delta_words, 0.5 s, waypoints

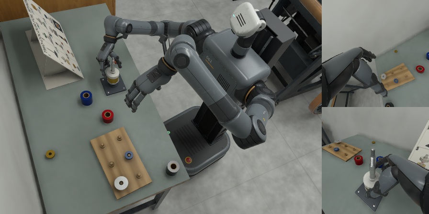R -82 1159 859, 38 85 -37, -75 5 -65, 52, tips 17 0 124, 28 92 125, 6 44 74, -13 40 66. L 57 822 520, 0 100 0, 83 0 56, 96, tips 17 13 122, 29 -106 123, 6 -107 125, -18 -107 121. Base. Camera 2058, 12 86 50, 99 -14 0

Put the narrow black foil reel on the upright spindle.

R right 16 up 108 near 21 tipaway 0 open 1t500499500i500500500m500500500r500500501 L right 0 B500500500
